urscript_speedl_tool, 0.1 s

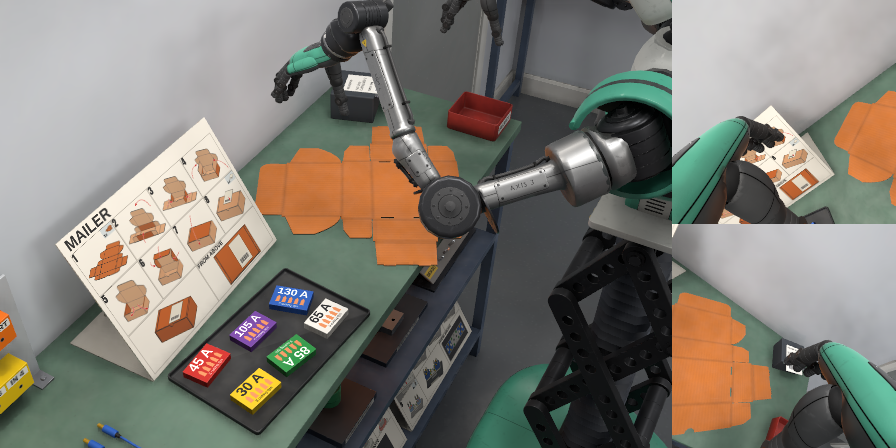R 269 798 1522, 0 100 0, -85 1 52, 96, tips 15 -12 123, 21 106 124, 4 106 125, -13 107 122, -28 104 102. L -40 795 1269, 1 100 0, 85 -1 -52, 96, tips 15 12 123, 21 -106 124, 4 -106 125, -13 -107 122, -28 -104 102. Base. Camera 2043, 0 65 76, 100 1 0

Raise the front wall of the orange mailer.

speedl(in_tool([0.000, 0.000, 0.000, 0.00, 0.00, 0.00]), a=5) # right
rq_move(0) # right
set_thumb([0.000, 0.000, 0.000]) # right
set_index([0.000, 0.000, 0.000]) # right
set_middle([0.000, 0.000, 0.000]) # right
set_ring([0.000, 0.000, 0.000]) # right
set_little([0.000, 0.000, 0.000]) # right
speedl(in_tool([0.000, 0.000, 0.000, 0.00, 0.00, 0.00]), a=5) # left
rq_move(0) # left
set_thumb([0.000, 0.000, 0.000]) # left
set_index([0.000, 0.000, 0.000]) # left
set_middle([0.000, 0.000, 0.000]) # left
set_ring([0.000, 0.000, 0.000]) # left
set_little([0.000, 0.000, 0.000]) # left
set_base([0.056, 0.021, 0.08])
